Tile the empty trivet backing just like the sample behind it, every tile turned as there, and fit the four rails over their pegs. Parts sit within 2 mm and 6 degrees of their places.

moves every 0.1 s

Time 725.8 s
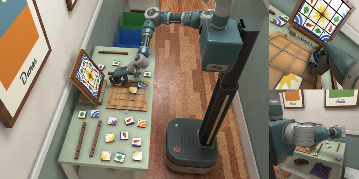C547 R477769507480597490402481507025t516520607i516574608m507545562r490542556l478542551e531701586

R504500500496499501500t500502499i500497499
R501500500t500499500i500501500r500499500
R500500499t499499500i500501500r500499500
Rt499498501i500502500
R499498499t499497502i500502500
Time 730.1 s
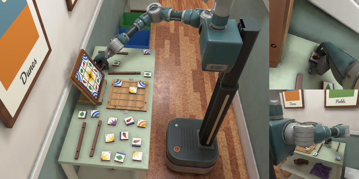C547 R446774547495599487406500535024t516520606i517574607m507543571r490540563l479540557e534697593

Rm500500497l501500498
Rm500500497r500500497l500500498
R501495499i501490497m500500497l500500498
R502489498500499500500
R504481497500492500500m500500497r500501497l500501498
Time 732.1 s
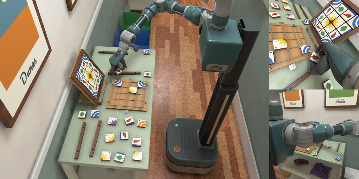C547 R479760523509599490424500435025t517520607i517574607m507545563r490542556l478542551e542687606

R525502482500480500500e499506498
R525500482500480500500e499507498
R524501482500480500500e498507497
R525503481500480500500e497509496
R524502481500480500500e495508493
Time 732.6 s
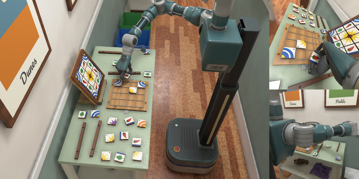C547 R491761515512599493452500412025t517520607i517574607m507545563r490542556l478542551e541690604

R524503482500480500500
R523505483500480500500
R521506485500481500500
R516506488500482499500
R511506491500484499500
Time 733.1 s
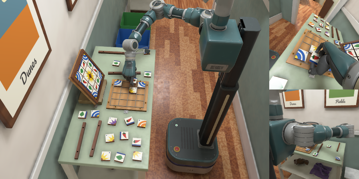C547 R501764507514599498484500401025t517520607i517574607m507545563r490542556l478542551e538695600

R506505495500488500500
R503503498500493500500
hold
R500500499
hold
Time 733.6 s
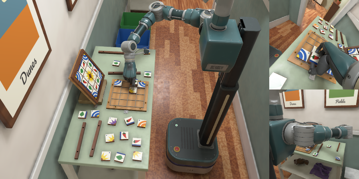C547 R502765507514599499493500400025t517520607i517574607m507545563r490542556l478542551e537698598

hold
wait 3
R501503499495501504500
R501507499491501507500
R500510500489501506500
R499510499489501504500
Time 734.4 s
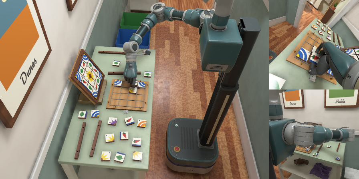C547 R502767506508599488492489401025t517520607i517574607m507545563r490542556l478542551e541702601

R500507498492501502500
R502503498496500501500e504505503
R504500499498499498500
R505500500499499496500
R503500502499499494500
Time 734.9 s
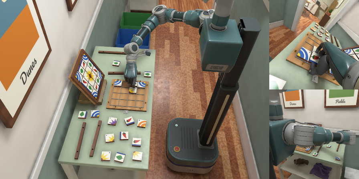C547 R502769506508598480492481402025t516520607i517574607m507545563r490542556l478542551e544706603

R500501503499499494500t501508498i501493498
Rt501503499i501497499
Rt500499500i500501500
R501499498t499498500i500501500
Rt499498501i500502500
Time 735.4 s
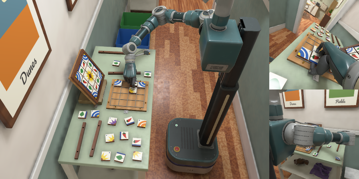C547 R502770507514597479492480402026t516519606i517575608m507545563r490542556l478542551e544708602

R501498497t499497502i500502500
R501497497t499497502i499503500
R500497498t500497502
Ri500501500
Rt500499500i500500501m500499505r500498503l500499501
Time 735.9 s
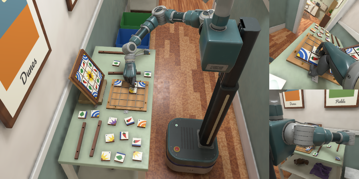C547 R502769506514597479492480402032t515515609i516579608m507545563r490542556l478542551e543707602

Rt500500499i500500501m500499506r501497503l501497503
R501499499m500500506r500499506l501498505
R501494499m500500505r500500504
R503487501501500500500m500499505r500499503l500500502
R510484509503500500500r500500502l500500503
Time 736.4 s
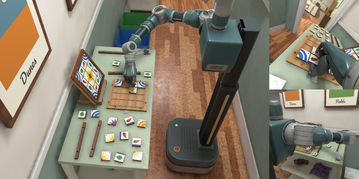C547 R502766507514597480491481402031t516515608i516579608m507544571r490540562l479539556e543706603

R519486519505500500500m500500503r500500502l500500504
R529492530507500500500r500500502l500501503e520481526
R534497537507500500500r500500502l501500502e527482530
R535503539507500500500r500500502e531485530
R533506535507500500500
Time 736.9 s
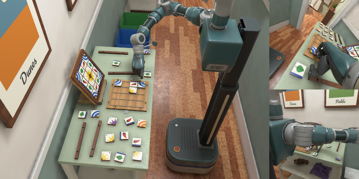C547 R516763523513599490491491401031t515515608i516579608m507544574r490540565l479539560e554697616

R525507527507500500500
R518508518506500499500
R510507509504500499500
R505505503
R502502500501500500500
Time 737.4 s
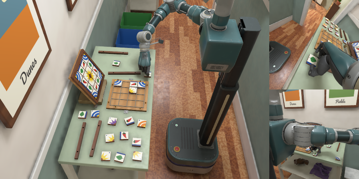C547 R524766532514599498491499400031t515515608i516579608m507544574r490540566l479539560e561696621

hold
hold
hold
hold
R500507499500501500500
R500514499
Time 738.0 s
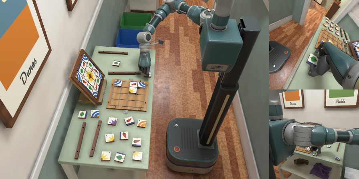C547 R524768533514599498490499400031t515515608i516579608m507544574r490540566l479539560e561696621

R501516499
R501513499t500502499i500497499
R501509499t501508498i501492499
R501504499t501507500i500497500
R501501499t501504499i501496499m500500499r500500499l500500499
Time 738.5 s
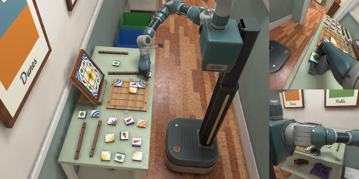C547 R524773533514599498490500401025t516519607i516575608m507544574r490540566l479539560e561699620

Rt500506498i501494497m500500497r500500497l500500497
Rt501509497i502489496
Rm500500497r500500497l501500497
Rt501510498m500500497r500500497l501501497
Rm500500497
R501499499m500500497r500500497l500500498
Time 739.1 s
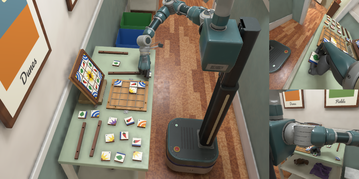C547 R524773533514599498490500401024t516520606i517574607m507544570r490540561l479540555e561699620

R501495499m500500497r500501497l500500498
R501489499
R498481497m500500497r500501498l500501498
R494475494
R483475486m500500497r500501498l500501498e484490491
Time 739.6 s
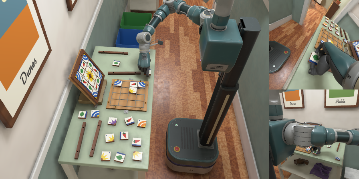C547 R523767532514599498490499401024t516520607i517574607m507544565r490541557l479540552e561696621

R472479479501499500500e473491483
R465485474
R463491472m500501499r499502499l500501500
R463496471
R463500472
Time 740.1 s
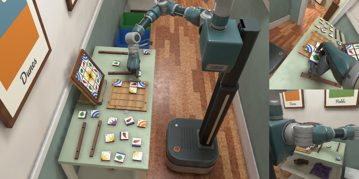C547 R505760519514599499491500400025t516520607i517574607m507545562r490543556l478542551e545695608

R465504473500499500500
R469507475e477507468
R477509481e484507475
R484509487e490505483
R493507494
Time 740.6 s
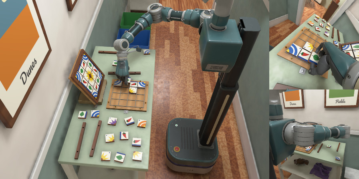C547 R491764508515599499492500400025t516520607i517574607m507545562r490543556l478542551e535699593

R497504497500500501500
hold
hold
R501500499500500501500
hold
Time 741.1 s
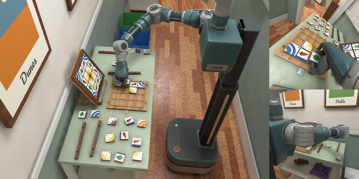C547 R490765508514599499492500400025t516520607i517574607m507545562r490543556l478542551e534699592

hold
hold
hold
R501503499496500503500
R500508499493500505500
R500512499494500505500
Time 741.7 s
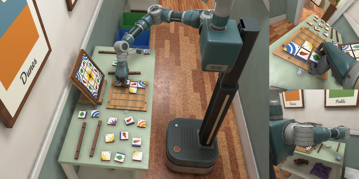C547 R490767508510599494492495400025t516520607i517574607m507545562r490543556l478542551e536702594

R499512498497500504500
R500508497
R502503497
R504501499500500497500
R505501500500500495500
